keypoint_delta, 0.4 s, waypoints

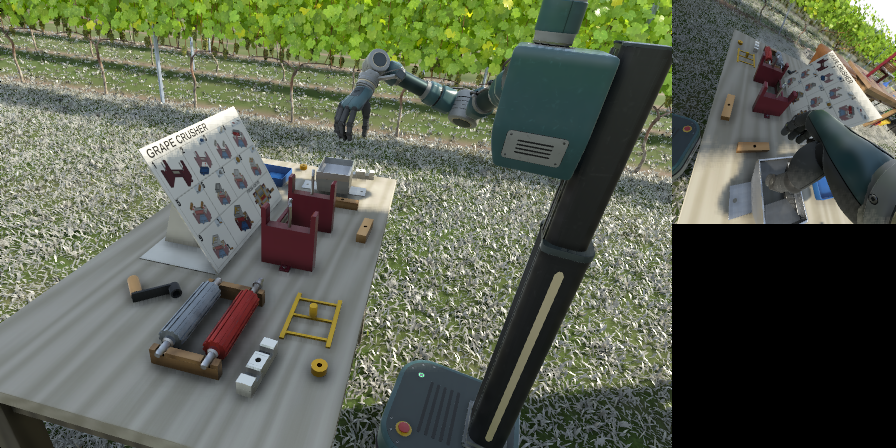R 90 337 1177, 6 99 -11, -63 -5 -77, 66, tips 15 6 125, 21 87 126, 4 87 125, -12 88 122, -28 89 109. Base. Camera 1325, 4 48 88, 100 -8 0

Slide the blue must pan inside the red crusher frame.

R500500501503501501497499495t500500500i500500500m500500500r500500500l500501500 B539422608
